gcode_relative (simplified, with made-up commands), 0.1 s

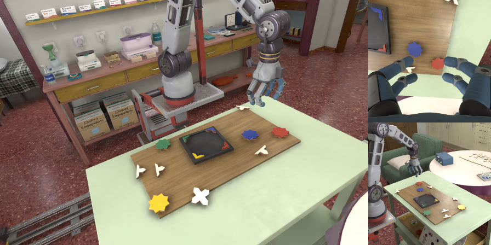R 757 135 148, 0 0 -100, -11 99 0, 57, tips 18 -39 140, 18 34 134, -18 34 134, -18 -34 134. Base. Camera 1244 -395 557, -76 32 -57, 46 88 -12

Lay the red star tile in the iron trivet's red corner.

G91 G1 X12.1 Y9.4 Z-16.2 A0.0 B0.0 C0.4 S51.1
